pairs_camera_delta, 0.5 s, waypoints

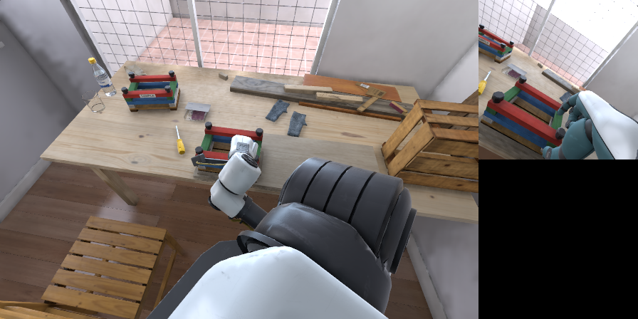R -11 -9 678, -8 32 94, 16 -93 33, 39, tips 15 9 124, 15 84 125, 7 43 74, -10 40 66, -22 39 59. Base. Head -51 54. Camera 793, 0 -59 -81

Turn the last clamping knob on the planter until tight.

position x=+17 y=+11 z=-6 rotation rx=+2.3 ry=-2.3 rz=-4.9 thumb thumb_x=+0 thumb_y=-1 thumb_z=+0 index index_x=+0 index_y=+0 index_z=+0 middle middle_x=+0 middle_y=+0 middle_z=-1 ring ring_x=+0 ring_y=+0 ring_z=+0 little little_x=+0 little_y=+0 little_z=-1 | base forward=+0 left=+0 turn_left=+0.0
